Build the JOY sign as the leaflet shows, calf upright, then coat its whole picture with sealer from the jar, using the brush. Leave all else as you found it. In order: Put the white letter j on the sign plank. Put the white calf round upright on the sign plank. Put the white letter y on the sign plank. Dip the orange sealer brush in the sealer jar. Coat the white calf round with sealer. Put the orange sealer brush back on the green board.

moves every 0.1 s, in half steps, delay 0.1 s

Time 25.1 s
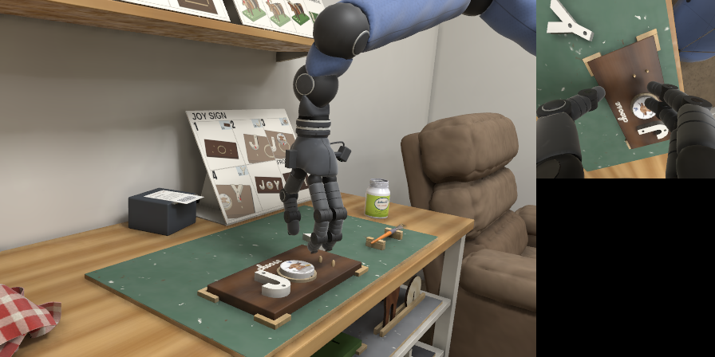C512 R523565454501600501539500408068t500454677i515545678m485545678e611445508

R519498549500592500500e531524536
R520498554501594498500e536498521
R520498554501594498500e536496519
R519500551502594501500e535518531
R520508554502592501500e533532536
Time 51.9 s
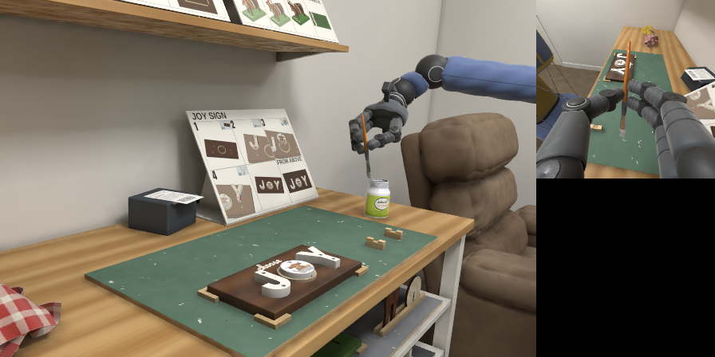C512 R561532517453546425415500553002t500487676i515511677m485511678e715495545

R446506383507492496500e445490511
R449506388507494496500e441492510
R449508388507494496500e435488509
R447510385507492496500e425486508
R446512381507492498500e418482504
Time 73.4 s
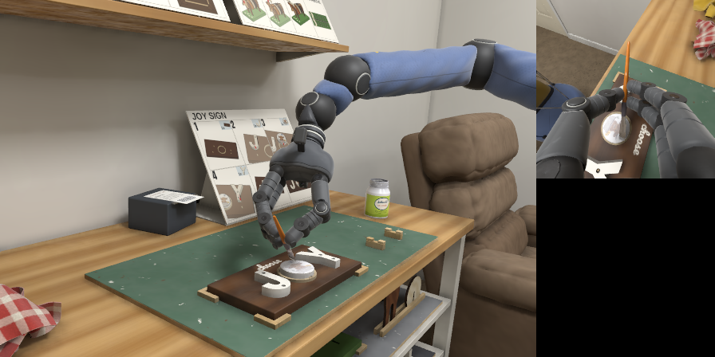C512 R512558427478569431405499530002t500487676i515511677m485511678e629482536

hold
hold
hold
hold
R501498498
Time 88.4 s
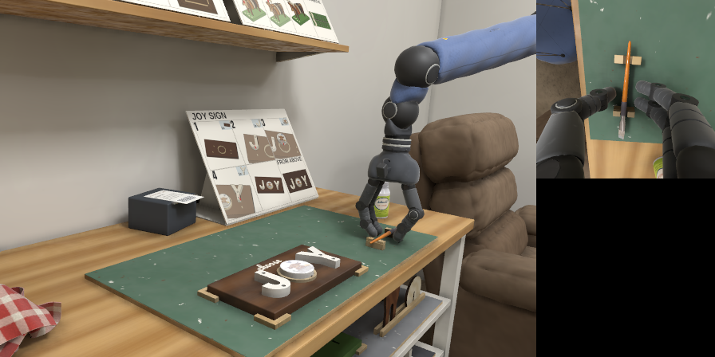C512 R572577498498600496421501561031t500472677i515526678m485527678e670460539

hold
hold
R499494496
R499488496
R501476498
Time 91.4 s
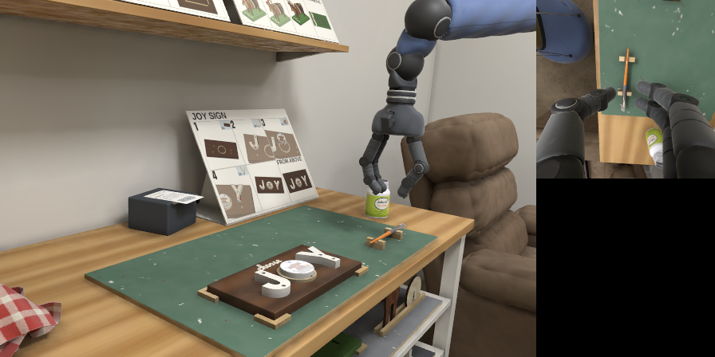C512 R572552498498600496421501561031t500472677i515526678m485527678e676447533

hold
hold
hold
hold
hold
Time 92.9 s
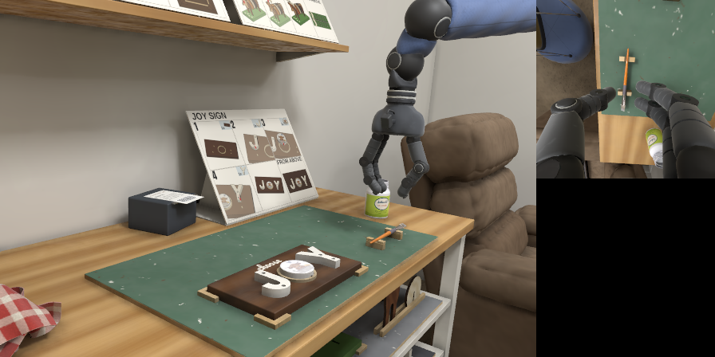C512 R572552498498600496421501561031t500472677i515526678m485527678e676447533

hold
hold
hold
hold
hold
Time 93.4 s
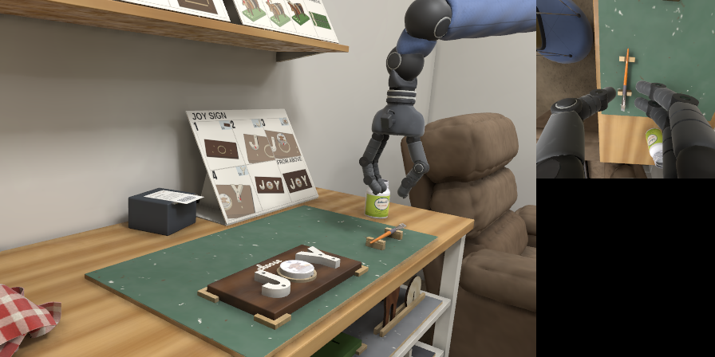C512 R572552498498600496421501561031t500472677i515526678m485527678e676447533

done
